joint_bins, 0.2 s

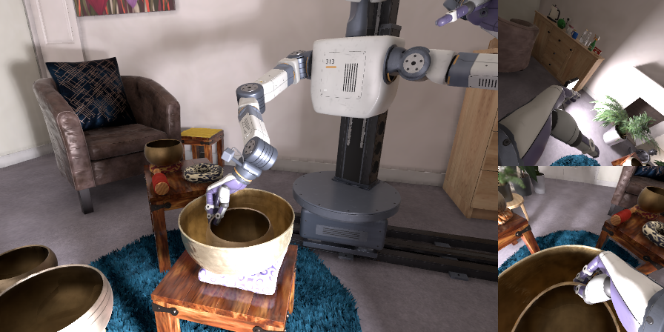R joints 71 -1 -98 48 -137 82 -25, 704 -46 382, 43 16 -89, 10 -99 -13, 0, tips 14 39 124, 21 51 126, 4 57 125, -13 55 122, -29 50 109. L joints 5 83 37 141 50 -94 135, 454 406 856, 89 -22 -39, -22 -97 3, 96, tips 15 12 123, 21 -106 124, 4 -106 125, -13 -107 122, -28 -104 102. Torso joints 278. Base. Camera 1132 498 781, -68 -65 -33, -69 72 -1

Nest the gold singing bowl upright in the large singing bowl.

127 127 128 127 128 127 128 0 128 128 128 128 128 128 128 128 128 128 128 128 128 128 128 128 128 128 128 128 128 128 255 128 128 128 128 128 128 128 128 128 128 128 128 128 128 128 128 128 128 128
